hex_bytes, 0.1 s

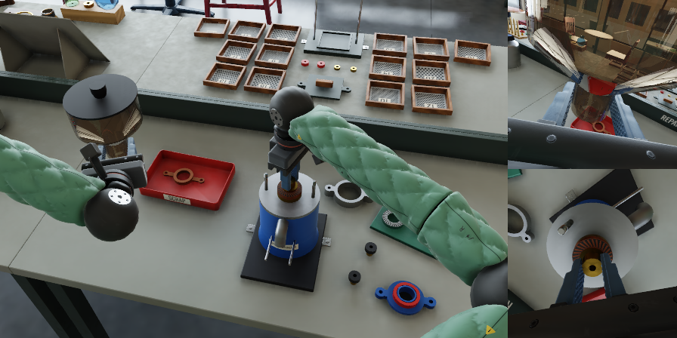R 54 800 730, 0 100 0, -56 0 -83, 23. L -300 646 692, -19 16 97, 98 0 20, 47. Base. Camera 1016, -3 72 69, 100 4 0

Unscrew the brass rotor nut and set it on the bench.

8008008008027FF56BFFF800800800800800800A8F800800800
